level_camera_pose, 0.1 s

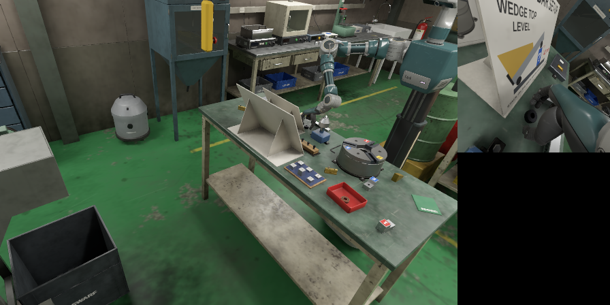R 515 780 1426, 0 100 0, -66 0 75, 45, tips 15 17 124, 24 77 125, 6 78 125, -10 41 66, -21 39 60. Base. Camera 1618, 3 58 82, 100 -6 0
R629695606500600500434500575045t500500500i500500500m500500500r500500500l500500500 B500500500

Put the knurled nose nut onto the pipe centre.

R629695606500600500434500575040t500503500i500497500m500497500l500500501
